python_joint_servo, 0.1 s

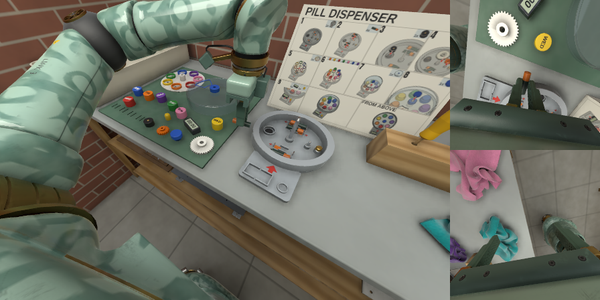R joints 44 140 -23 100 -80 110 -136, 360 -524 218, 0 0 -100, -100 -1 0, 110. L joints 124 40 -86 107 -119 123 -57, 527 168 82, -1 1 -100, 99 14 -1, 13. Torso joints 126. Base. Head 32 50. Camera 238 40 329, 54 34 -77, 53 -85 0
right.servo_j([0.760, 2.439, -0.398, 1.744, -1.394, 1.920, -2.377])
right.gripper.move(0.110)
left.servo_j([2.156, 0.695, -1.504, 1.862, -2.083, 2.152, -0.990])
left.gripper.move(0.013)
torso.move(0.126)
base.move(0.000, 0.000, 0.000)
head.move(0.557, 0.874)

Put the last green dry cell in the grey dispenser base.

right.servo_j([0.761, 2.438, -0.399, 1.744, -1.393, 1.921, -2.378])
left.servo_j([2.142, 0.523, -1.505, 1.759, -2.076, 2.111, -1.023])
left.gripper.move(0.010)
